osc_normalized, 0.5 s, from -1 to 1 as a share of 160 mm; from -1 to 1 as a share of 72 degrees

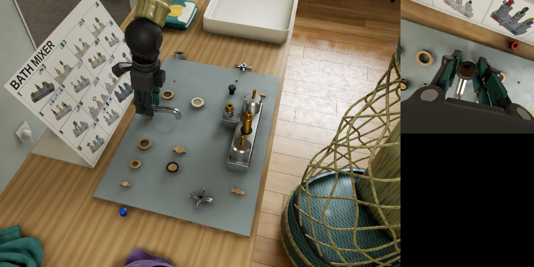R 787 -247 71, 7 -4 -100, -53 -85 0, 35. Camera 845 462 797, -18 -60 -78, -96 29 0

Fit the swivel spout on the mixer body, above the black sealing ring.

[-0.288, 0.182, 0.439, 0.004, 0.007, 0.001, 0.55]
